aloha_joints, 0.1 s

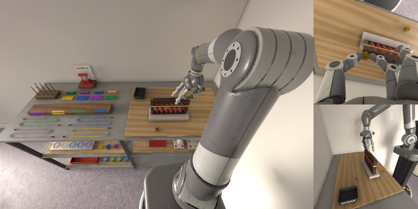R joints 32 15 17 107 -24 70 -127, 529 -144 214, 0 0 -100, -8 100 0, 18, tips 0 -23 175, 30 95 176, 0 19 178, -30 105 172. Torso joints 757. Base. Camera 17 145 773, 65 -10 -76, -15 -99 0
[0.558, 0.256, 0.297, 1.862, -0.418, 1.216, -2.213, 0.12, 0.000, -0.023, 0.175, 0.030, 0.095, 0.176, 0.000, 0.019, 0.178, -0.030, 0.105, 0.172, 0.757, 0.000, 0.000, 0.000]

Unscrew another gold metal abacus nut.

[0.607, 0.259, 0.352, 1.864, -0.435, 1.218, -2.620, 0.03, 0.000, -0.021, 0.174, 0.030, 0.095, 0.176, 0.000, 0.016, 0.177, -0.030, 0.106, 0.172, 0.757, 0.000, 0.000, -0.001]
